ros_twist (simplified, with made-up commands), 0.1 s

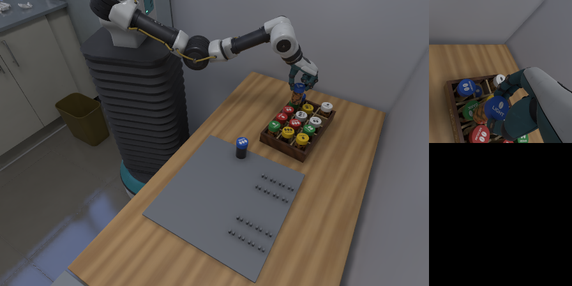R 693 -151 167, 0 0 -100, 95 33 0, 35, tips 16 21 125, 24 70 125, 7 71 126, -10 42 56, -22 42 51. Base. Camera 557 -1048 757, -14 68 -72, 98 20 0

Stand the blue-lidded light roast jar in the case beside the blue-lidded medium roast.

twist: {linear: {x: -0.010, y: 0.006, z: 0.007}, angular: {x: 0.00, y: 0.00, z: 0.00}}
gripper: {position: 0.020}
thumb: {thumb_x: 0.000, thumb_y: 0.000, thumb_z: 0.000}
index: {index_x: 0.000, index_y: 0.000, index_z: 0.000}
middle: {middle_x: 0.000, middle_y: 0.000, middle_z: 0.000}
ring: {ring_x: 0.000, ring_y: 0.000, ring_z: 0.000}
little: {little_x: 0.000, little_y: 0.000, little_z: 0.000}
cmd_vel: {linear: {x: 0.028, y: -0.013}, angular: {z: 0.05}}
